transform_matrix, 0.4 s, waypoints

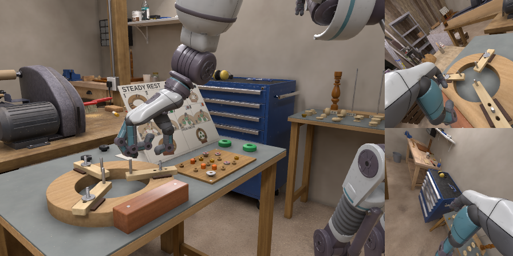R 598 53 573, 0 0 -100, 100 0 0, 119, tips 21 -14 152, 30 130 154, 6 130 155. L -186 739 128, 0 1 -100, 39 -92 -1, 23, tips 24 -28 133, 25 -89 135, 9 -54 93. Base. Camera -887 663 373, 97 -5 -24, -5 -100 0
right matrix: 0.000 1.000 0.003 0.598 1.000 0.000 -0.001 0.053 -0.001 0.003 -1.000 0.573; gripper: 0.119; thumb: 0.021 -0.014 0.152; index: 0.030 0.130 0.154; middle: 0.006 0.130 0.155
left matrix: 0.921 0.389 -0.003 -0.186 0.389 -0.921 0.007 0.739 0.000 -0.008 -1.000 0.128; gripper: 0.023; thumb: 0.024 -0.028 0.133; index: 0.025 -0.089 0.135; middle: 0.009 -0.054 0.093
base: 0.000 0.000 0.000

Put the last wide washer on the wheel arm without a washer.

right matrix: -0.001 1.000 0.003 0.599 1.000 0.001 -0.001 0.053 -0.001 0.003 -1.000 0.573
left matrix: 1.000 -0.011 0.000 -0.074 -0.011 -1.000 -0.001 0.623 0.000 0.001 -1.000 0.104; index: 0.025 -0.088 0.135; middle: 0.009 -0.055 0.093
